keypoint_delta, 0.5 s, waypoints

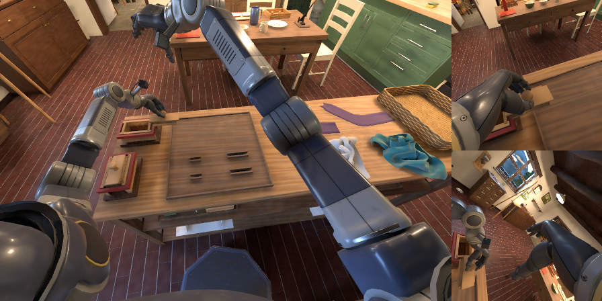R -213 219 551, -33 84 44, -81 -49 31, 96, tips 15 -12 123, 21 106 124, 4 106 125, -13 107 122, -28 104 102. L -290 520 597, 46 89 2, 15 -6 -99, 20, tips 15 -35 125, 23 -70 125, 3 -70 124, -12 -83 122, -27 -84 109. Base. Camera 672, 0 80 60, 100 0 0

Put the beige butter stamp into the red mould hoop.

R500499500t500500500r500500500 L384491489503498514507496484t501484495i499508498m500507497r500500500l500499500 B500500500
